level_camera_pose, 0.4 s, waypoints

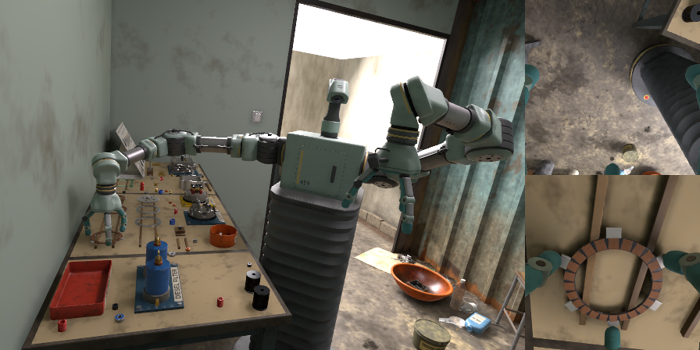R -472 527 1016, 2 100 0, 100 -2 0, 107, tips 0 -62 146, 53 31 147, -53 31 147. L 293 207 651, 0 100 0, -93 0 36, 142, tips 0 82 147, 71 -41 147, -71 -41 147. Base. Camera 550, 3 24 97, 99 -13 0
R382632504502600500600498500107t500500500i500500500m500500500 L573552413500600500407500536142t500500500i500500500m500500500 B500500500

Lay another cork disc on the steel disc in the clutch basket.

R382632504502600500600498500083t500509500i492496500m508495500
